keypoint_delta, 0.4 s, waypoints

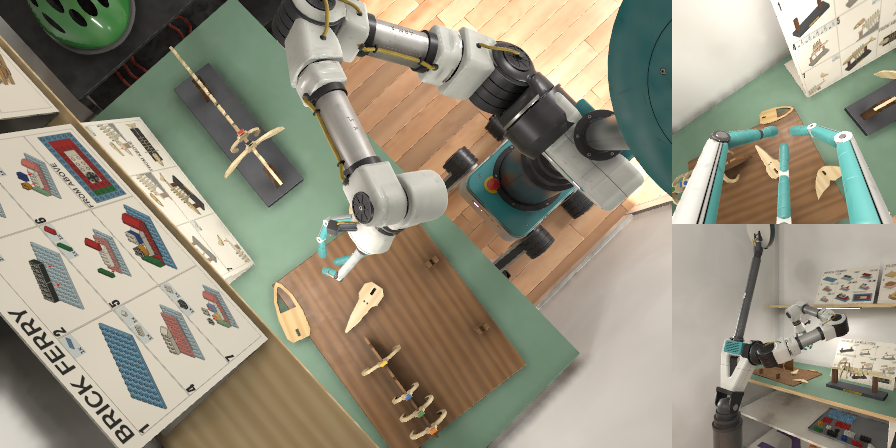R -16 1248 77, -46 84 -28, 27 43 86, 21, tips 0 -17 200, 15 8 200, -15 8 199. Base. Camera 1468, 0 99 12, 100 0 0

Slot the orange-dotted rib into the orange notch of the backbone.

R589505369504501500502498492t500500500i500500500m500500500 B500500500
